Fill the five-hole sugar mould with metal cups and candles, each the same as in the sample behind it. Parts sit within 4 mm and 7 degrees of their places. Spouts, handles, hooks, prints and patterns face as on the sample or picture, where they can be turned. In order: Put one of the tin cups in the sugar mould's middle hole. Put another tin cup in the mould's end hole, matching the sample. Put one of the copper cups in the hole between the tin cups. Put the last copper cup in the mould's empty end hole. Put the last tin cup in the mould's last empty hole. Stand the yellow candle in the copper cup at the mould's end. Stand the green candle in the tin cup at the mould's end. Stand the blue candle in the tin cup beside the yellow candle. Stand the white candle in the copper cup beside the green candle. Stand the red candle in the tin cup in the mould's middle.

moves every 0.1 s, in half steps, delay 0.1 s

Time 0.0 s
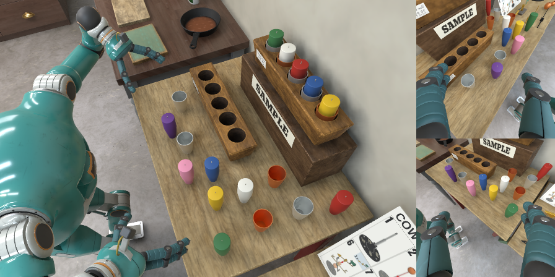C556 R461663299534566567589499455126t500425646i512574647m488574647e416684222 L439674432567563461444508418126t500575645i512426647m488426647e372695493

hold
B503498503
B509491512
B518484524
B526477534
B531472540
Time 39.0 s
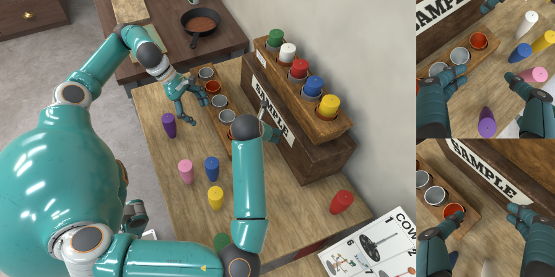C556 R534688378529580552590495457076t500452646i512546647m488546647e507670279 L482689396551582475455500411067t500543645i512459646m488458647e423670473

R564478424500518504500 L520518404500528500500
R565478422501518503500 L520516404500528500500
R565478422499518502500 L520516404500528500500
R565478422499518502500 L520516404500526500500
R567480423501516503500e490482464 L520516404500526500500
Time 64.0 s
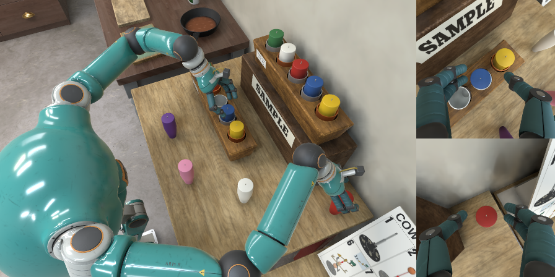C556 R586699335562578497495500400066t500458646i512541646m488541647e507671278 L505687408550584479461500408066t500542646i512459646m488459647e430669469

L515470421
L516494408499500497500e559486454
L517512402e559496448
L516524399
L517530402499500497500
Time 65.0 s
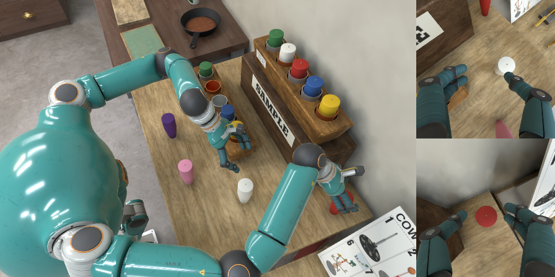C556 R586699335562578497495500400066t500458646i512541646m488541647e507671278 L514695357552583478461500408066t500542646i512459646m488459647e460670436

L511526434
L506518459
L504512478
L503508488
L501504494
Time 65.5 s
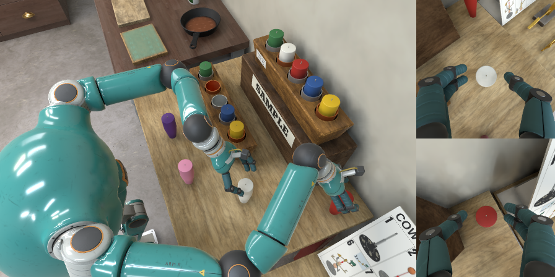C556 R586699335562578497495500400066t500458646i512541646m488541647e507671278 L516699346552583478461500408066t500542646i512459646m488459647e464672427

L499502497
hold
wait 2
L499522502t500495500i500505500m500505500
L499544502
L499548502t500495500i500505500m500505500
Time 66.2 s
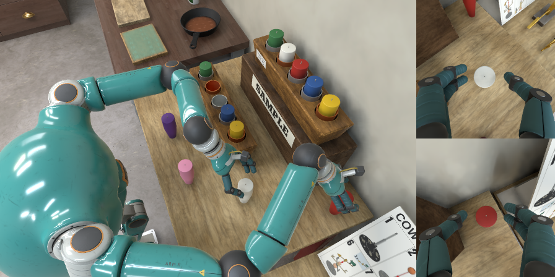C556 R586699335562578497495500400066t500458646i512541646m488541647e507671278 L515703345552583478461500408062t500540646i512461646m488461647e463675427

L500538500t500495500i500505500m500505500
L500520500t500495500i500505500m500505500
Lt500495500i500505500m500505500
Lt500495500i500505500m500505500
Lt500495500i500505500m500505500
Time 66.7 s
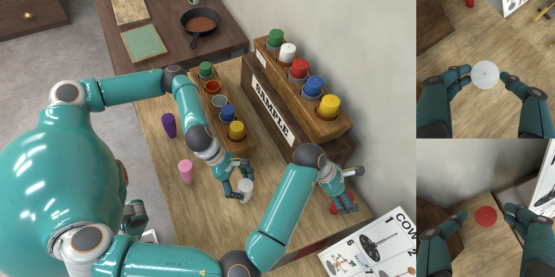C556 R586699335562578497495500400066t500458646i512541646m488541647e507671278 L515709346552582478461500408048t500533646i512468647m488468647e463678428

Lt500495500i500505500m500505500
Lt500498500i500501500m500506500
Lt500497499i500502499m500502499
L500498500t500491498i500506499m500505499
L500480500t500486496i500509498m500509497
L500456500t500486496i500510498m500510497
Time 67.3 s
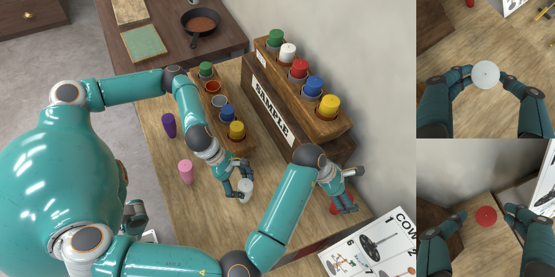C556 R586699335562579497495500400066t500458646i512541646m488541647e507671278 L515707346552583478461500408040t500529645i512471646m488472647e463677428

L499428506500494500500t500486496i500511498m500511497
L497408512500486500500
L493402525500480500500
L490408540500476500500
L486420558500470500500
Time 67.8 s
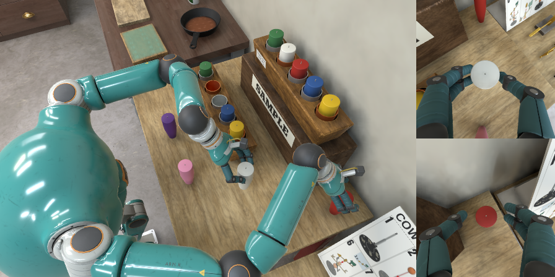C556 R586699335562578497495500400066t500458646i512541646m488541647e507671278 L514683353555583487477500403040t500528645i512472647m488472646e463663427

L482434571500468500500
L479452583500468500500e472448546
L480464590500466500500e461442559
Re500500500 L479476592500464500500e459450556
L478486589499464502500e457456550
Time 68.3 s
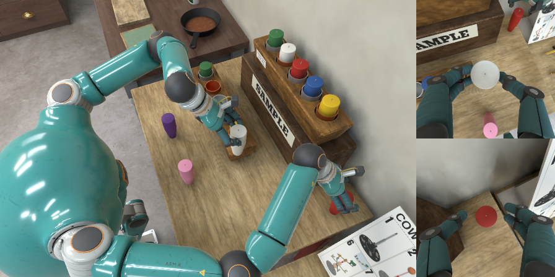C556 R586699335562578497495500400066t500458646i512541646m488541647e507671278 L509673375557582503506500400040t500528645i512472647m488472646e455649440

L478490589499464502500e455464550
L480488590500464500500e454462542
L479490587502466501500e452466542
L480490586502466501500e456476537
L481490588499464502500e450472536
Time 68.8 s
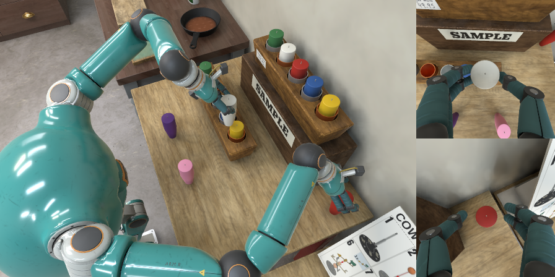C556 R586699335562579497495500400066t500458646i512541646m488541647e507671278 L503670399552583522539500408040t500528645i512472647m488472646e443640452

L480488590499464502500e449472534
L479488592500464500500e454486532
L479490594502466501500e451484530
L477494597502466501500e449486529
L477498597500468500500e453498529
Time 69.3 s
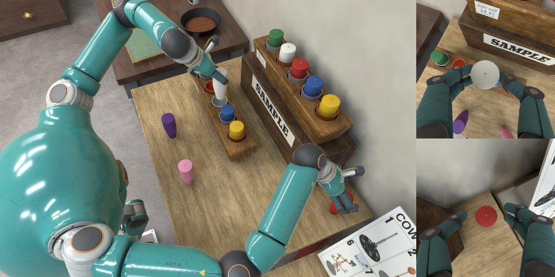C556 R586699335562578497495500400066t500458646i512541646m488541647e507671278 L497668428540583538569500428040t500528645i512472647m488472646e429635461

L478510595500470500500e457512531
L479522592500472500500e457516531
L483540574500476500500
L489550552502482501500
L494544528502490501500
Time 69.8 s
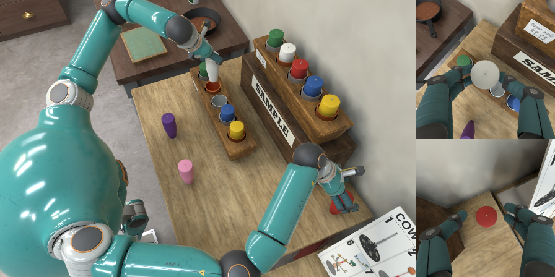C556 R586699335562578497495500400066t500458646i512541646m488541647e507671278 L493676448531583546583500444040t500528645i512472647m488472646e419639469

L498532510500496500500
L499520502500498500500
L500510500
hold
hold
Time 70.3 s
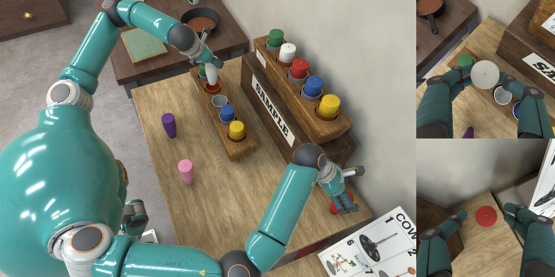C556 R586699335562578497495500400066t500458646i512541646m488541647e507671278 L492681449530583547584500446040t500528645i512472647m488472646e419642470

hold
R500522500t500505500i500495500m500495500 L499522497
R498544499 L498544495
R498548499t500505500i500495500m500495500 L500560496
R500536500t500505500i500495500m500495500 L501568498
R499520502t500505500i500495500m500495500 L498564499
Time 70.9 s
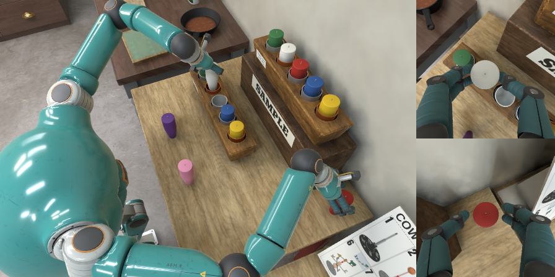C556 R586707335562579497495500400056t500463646i512536646m488537647e506675277 L492691448530583547584500446040t500528645i512472647m488472646e419646471

Rt500505500i500495500m500495500 L499552497
Rt500505500i500495500m500495500 L501538498
Rt500505500i500495500m500495500 L500526500e499504502
Rt500505500i500495500m500494500 L498512499
Rt500502500i500499500m500494500 L500502500
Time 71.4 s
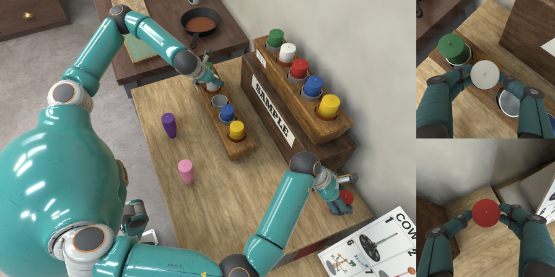C556 R586709335562579497495500400043t500470646i512530647m488530647e506676277 L492703448530583547584500446040t500528645i512472647m488472646e420649472

Rt500503499i500498500m500498499
Rt500509498i500495499m500495499
R500496500t500514496i500491498m500491497 Lt500490498i500509498m500508499
R496478500t500514496i500490497m500490497 Lt500497499i500503499m500503499
R486454502t500514496i500489497m500488497e499474493 L500494500t500501500i500499500m500499500
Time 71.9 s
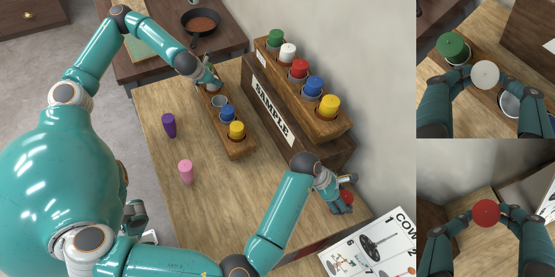C556 R586707335562579497495500400040t500471645i512529646m488529647e507675277 L492703448530583547584500446041t500529646i512471647m488472647e420650472

R460438506500494500500e497468479 L497476501t500502500i500498500m500498500
R431434510500486500500e495470467 L491456505t500503500i500497500m500497500
R413442512500480500500i500490498e492478456 L474442514t500504500i500496500m500496500
R402458516499474502500e490484456 L455436525t500511500i500489500m500489500
R398468521499470502500 L441444537
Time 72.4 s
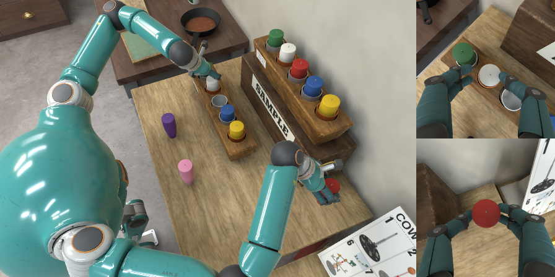C556 R567692339562578506510500400040t500471645i512528646m488529647e505668268 L487691451530583547584500445052t500535646i512466647m488466647e413645473

R397470527499470502500 L431458545503500499500
R403472539501468503500 L425470547
R407470549501464503500 L426476545
R415470560499464502500e505486518 L441488537
R424470568499464502500e508482530 L459496527
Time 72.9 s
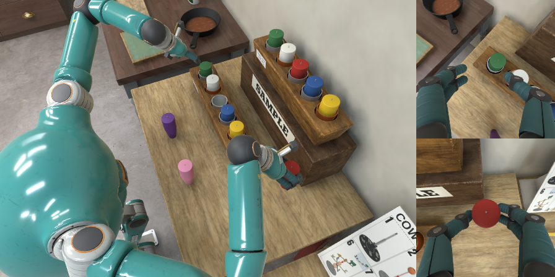C556 R541684350557578524540500408040t500472645i512528646m488529647e504665267 L469683463531582548584500445066t500542646i512459647m488459647e389643477

R432470574499462502500 L478500514
R439468580499462502500 L494500504
R448470584500462500500
R453470586502462501500
R456472585501462503500 L500500500501500498500
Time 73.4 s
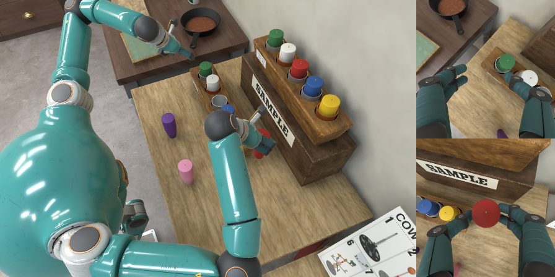C556 R524675376543579544572500431040t500472645i512528646m488529647e507662282 L466683465531582548584500445066t500542646i512459647m488459647e386644477

R459472589499464502500e501484569
R460470592500464500500e498480572
R459470593500462500500e494482570
R459472593500464500500
R458470595500464500500
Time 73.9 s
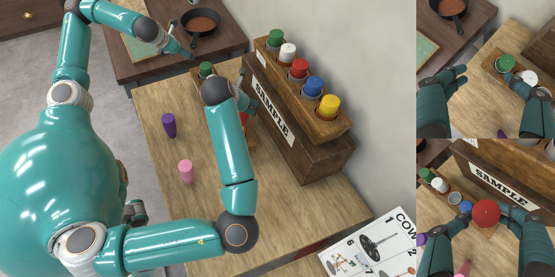C556 R512667401524580555592499460040t500472645i512528646m488529647e506658302 L466683465531582548584500445066t500542646i512459647m488459647e385644477

R458476595502466501500
R457484597503468499500
R461504590501472498500
R464524582500474500500
R473548563502478501500
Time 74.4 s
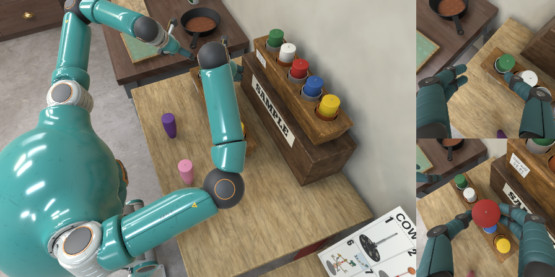C556 R501668426508580560599500488040t500471645i512528646m488529647e499656324 L466683465531582548584500445066t500542646i512459647m488459647e385644477

R481564542502482501500e494532523
R491558520500490500500
R497540507500494500500
R499524502
R500512500
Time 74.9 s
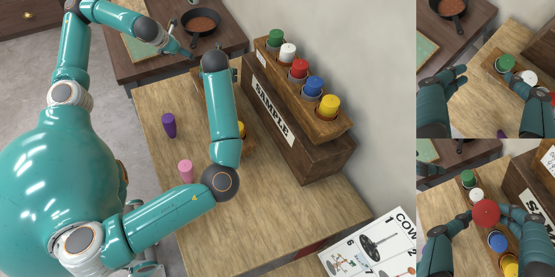C556 R499680431503580560600500495040t500472645i512528646m488529647e498663327 L466683465532582548584500445066t500542646i512459647m488459647e385644477

hold
R501500498
hold
hold
R500520500
R500544500
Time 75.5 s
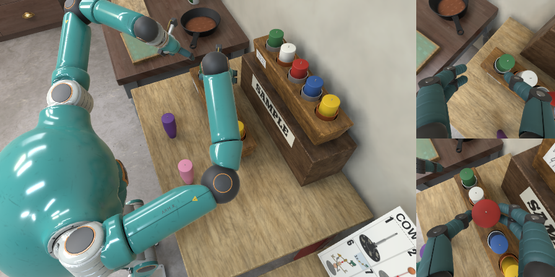C556 R499683431503580560600500495040t500472645i512528646m488529647e499665326 L466683465532582548584500445066t500542646i512459647m488459647e385644477

R498560499
R498568499
R497562501
R499552502
R500536500
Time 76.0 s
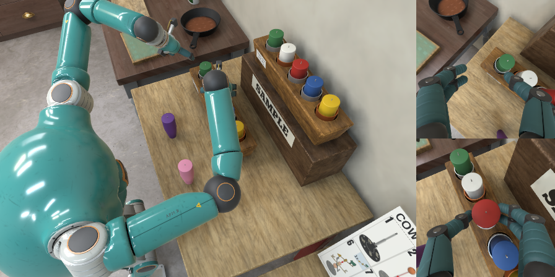C556 R499700431503580560600500495040t500472645i512528646m488529647e499675325 L466683465532582548584500445066t500542646i512459647m488459647e385644477

R500524500
R500512500
hold
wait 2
Rt500507498i500495499m500494499
R500494500t500499500i500499500m500499500
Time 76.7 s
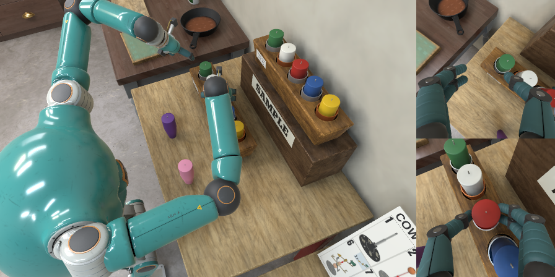C556 R499702431503580560600500495040t500471645i512529646m488529647e499678324 L466683465532582548584500445066t500542646i512459647m488459647e385644477

R499476497t500498500i500502500m500502500e503480499
R495458491t500498500i500503500m500503500
R488440474t500497500i500504500m500504500
R479432459t500492500i500508500m500508500
R471438443t500489500i500510500m500510500
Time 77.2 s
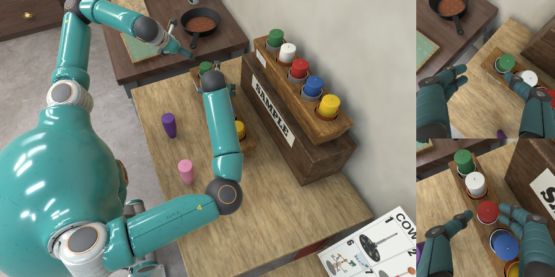C556 R496689426503580560600500495049t500466646i512533646m488533647e501671321 L466683465532582548584500445066t500542646i512459647m488459647e385644477

R466452431500500500500
R462464425
R464470426e516486446
R471482440
R477490459
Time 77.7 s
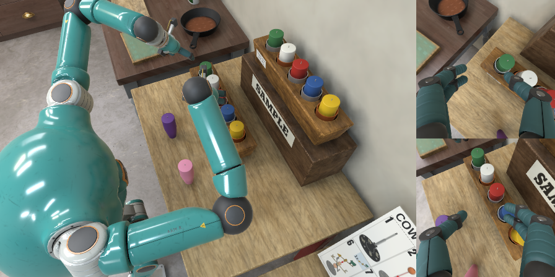C556 R487680407504579561600499495066t500458645i512541646m488541647e505667308 L466683465532582548584500445066t500542646i512459647m488459647e385643477

R488498479
R496500494
hold
hold
hold
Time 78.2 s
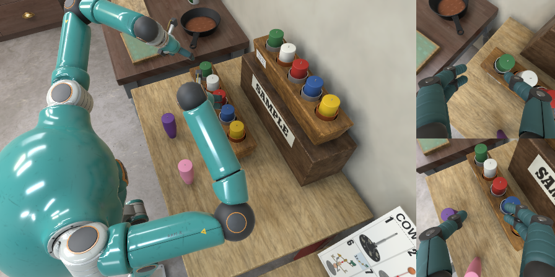C556 R485679404503580560600500495066t500458645i512541646m488541647e506667306 L466683465531582548584500445066t500542646i512459647m488459647e385643477

hold
hold
hold
hold
hold
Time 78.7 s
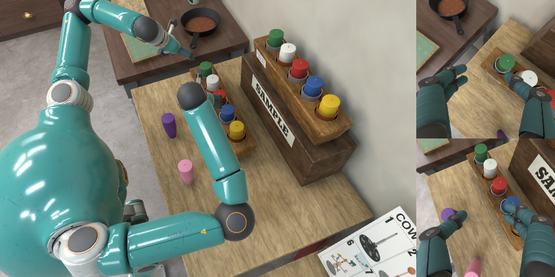C556 R485679404503580560600500495066t500458645i512541646m488541647e506667306 L466683465532582548584500445066t500542646i512459647m488459647e385643477

done
